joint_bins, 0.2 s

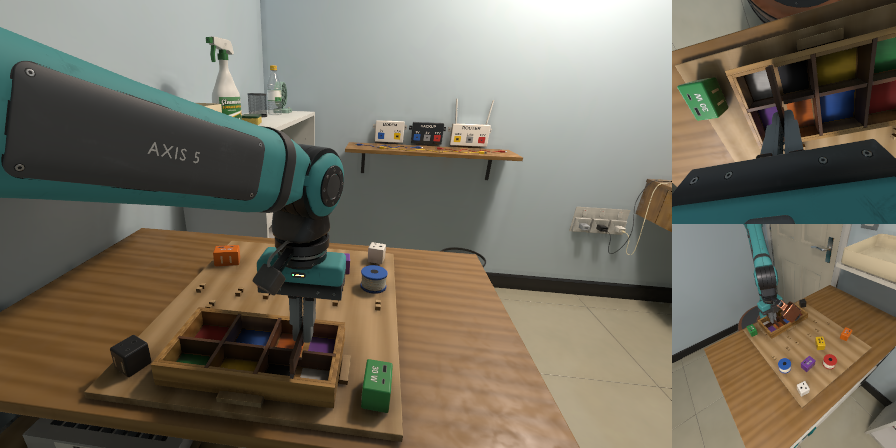R joints 25 -14 122 0 71 -24, 461 -186 70, 0 0 -100, 2 100 0, 4. Camera 58 -268 402, 92 9 -37, 11 -99 3

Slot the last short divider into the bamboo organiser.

128 129 129 128 126 128 0
